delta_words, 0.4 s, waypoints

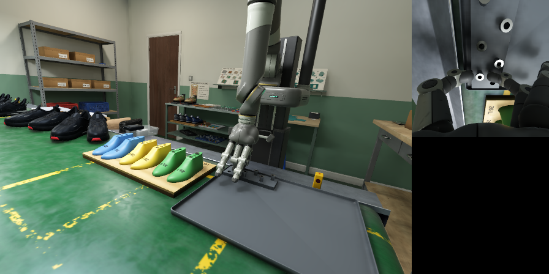R 150 294 672, -2 100 -4, -53 -5 -85, 26, tips 0 -26 158, 30 125 157, 0 24 160, -30 125 157. Base. Camera 317, 2 26 97, 100 -7 0

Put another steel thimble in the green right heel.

R right 0 tipaway 0 close 9t500505500i500500500m500495500r500500500 B500500500
